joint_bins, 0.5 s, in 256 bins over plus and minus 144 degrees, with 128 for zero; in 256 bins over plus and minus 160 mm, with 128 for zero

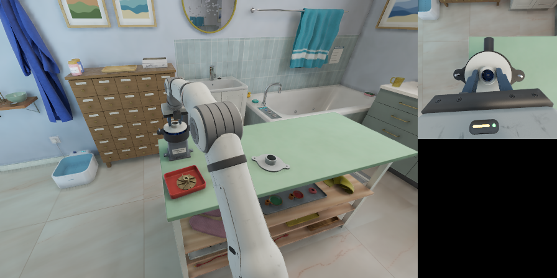R joints -10 38 61 0 55 0, 792 131 1006, 42 8 -90, 17 -98 -1, 39. Torso joints 368. Camera 11 131 1419, 81 -17 -55, -21 -98 0

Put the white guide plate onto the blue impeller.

128 128 129 128 127 128 81 128
